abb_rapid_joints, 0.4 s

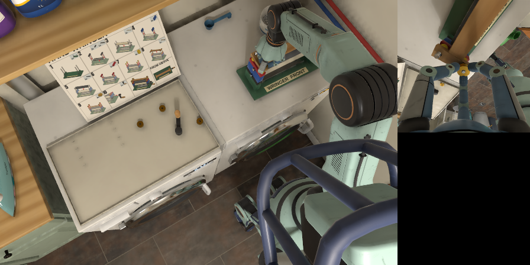R joints 14 17 99 2 56 163, 461 -115 198, 0 0 -100, -100 -3 0, 19, tips 0 -17 145, 15 9 145, -15 8 145. Torso joints 286. Base. Camera 125 349 1125, 25 -15 -96, -51 -86 0
MoveAbsJ [14.1,17.3,99.3,2.2,56.5,162.8], vmax, fine, tool0;
g_MoveTo 18.6;
Set_thumb [0.0,-17.3,144.9];
Set_index [14.6,9.1,144.8];
Set_middle [-15.3,8.3,145.2];
Set_torso [286.5];
Set_base [0.0,0.0,0.0];

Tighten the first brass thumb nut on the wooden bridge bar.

MoveAbsJ [14.2,17.3,99.0,2.2,56.8,163.0], vmax, fine, tool0;
g_MoveTo 15.3;
Set_thumb [0.0,-18.4,144.9];
Set_index [15.8,8.9,144.8];
Set_middle [-16.3,8.3,145.2];
Set_base [-0.2,-0.1,0.0];
